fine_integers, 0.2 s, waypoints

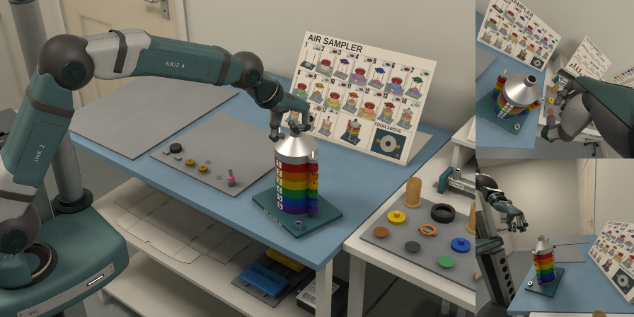R 181 615 283, 0 0 -100, 21 98 0, 15, tips 17 24 106, 18 65 107, 6 43 74. Base. Camera 1117 -225 1085, -67 49 -56, 62 78 -6
18064,61533,28349,3348,31209,-9,1509,1668,2398,10617,1807,6473,10736,633,4342,7353,0,0,0

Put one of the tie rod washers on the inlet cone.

18364,61554,28278,3349,31250,-20,1306,1668,2698,10617,1688,6589,10768,632,4340,7496,-921,-3,62
